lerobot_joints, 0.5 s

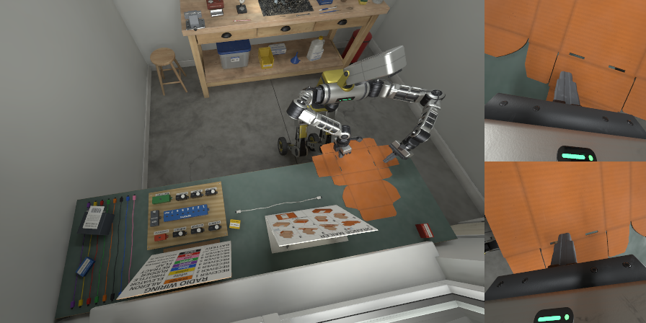R joints 127 38 -120 114 -75 53 -25, 441 -89 903, 28 28 -92, 95 4 30, 0. L joints 114 52 -111 98 -69 59 -43, 511 179 899, 26 -39 -89, -97 -14 -22, 0. Torso joints 270. Base. Camera 840 -761 1941, -39 5 -92, 14 99 0
{"right_j1.pos": 127.4, "right_j2.pos": 38.1, "right_j3.pos": -120.1, "right_j4.pos": 114.5, "right_j5.pos": -74.8, "right_j6.pos": 53.4, "right_j7.pos": -25.0, "right_grip.pos": 0, "left_j1.pos": 113.8, "left_j2.pos": 51.6, "left_j3.pos": -110.7, "left_j4.pos": 98.3, "left_j5.pos": -69.1, "left_j6.pos": 59.5, "left_j7.pos": -43.1, "left_grip.pos": 0, "t1.pos": 269.5, "forward.pos": 0.0, "left.pos": 0.0, "turn_left.pos": 0.0}

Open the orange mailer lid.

{"right_j1.pos": 129.3, "right_j2.pos": 32.6, "right_j3.pos": -120.9, "right_j4.pos": 130.2, "right_j5.pos": -91.7, "right_j6.pos": 40.5, "right_j7.pos": 2.1, "right_grip.pos": 0, "left_j1.pos": 91.9, "left_j2.pos": 52.2, "left_j3.pos": -93.9, "left_j4.pos": 69.8, "left_j5.pos": -37.3, "left_j6.pos": 55.7, "left_j7.pos": -71.3, "left_grip.pos": 0, "t1.pos": 269.5, "forward.pos": 0.1, "left.pos": -0.1, "turn_left.pos": 0.0}
